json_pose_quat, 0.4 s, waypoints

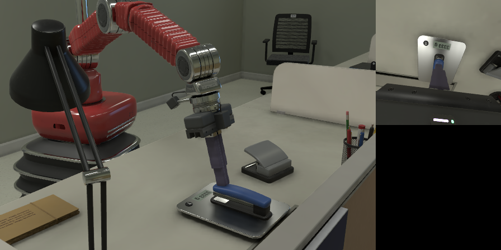R 718 -449 76, 25 -6 -97, 25 97 0, 0. Camera 977 -1303 502, -35 88 -31, 93 37 -1
{"arm": {"position": [0.718, -0.449, 0.076], "rotation": [0.128, 0.123, 0.984, -0.016], "gripper": 0.000}}

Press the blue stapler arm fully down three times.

{"arm": {"position": [0.715, -0.447, 0.047], "rotation": [0.122, 0.123, 0.985, -0.015]}}
